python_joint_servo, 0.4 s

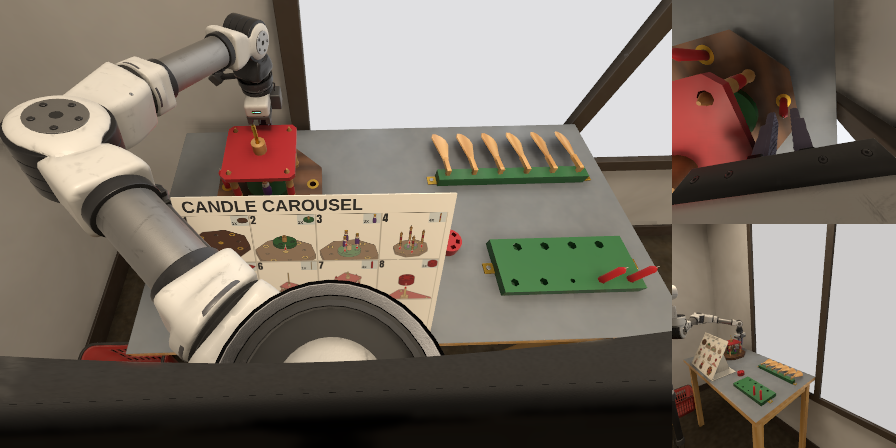R joints -53 97 104 82 81 77 -117, 814 141 100, 1 1 -100, 100 0 1, 19. Torso joints 658. Base. Head -2 60. Camera 236 -2 653, 50 -2 -87, -3 -100 0
arm.servo_j([-0.928, 1.701, 1.816, 1.429, 1.417, 1.346, -2.043])
arm.gripper.move(0.019)
torso.move(0.658)
base.move(0.000, 0.000, 0.000)
head.move(-0.033, 1.047)

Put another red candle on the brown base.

arm.servo_j([-0.890, 1.772, 1.759, 1.420, 1.353, 1.418, -2.069])
